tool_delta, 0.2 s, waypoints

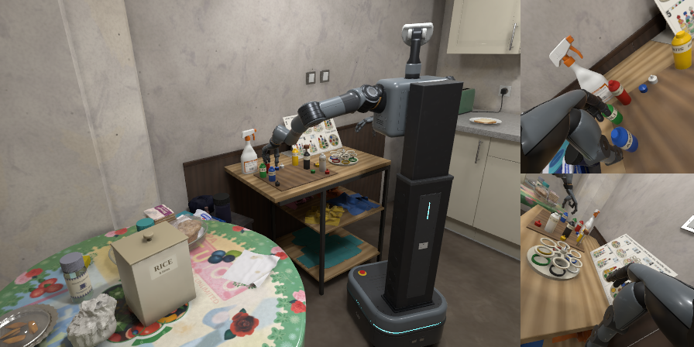R 689 627 2228, -29 96 1, -96 -29 6, 96, tips 17 -13 122, 29 106 123, 6 107 125, -18 107 121. L 31 642 1773, 0 100 1, 60 1 -80, 59, tips 17 -9 124, 27 -84 125, 6 -84 125, -13 -40 66. Base. Camera 762, -2 37 93, 100 5 0

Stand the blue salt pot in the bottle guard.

R500500500500500500499t500500501i500500500m500500500r500500500 L501500511500500500501t500501500i500500500m500500500r500499499 B500500500
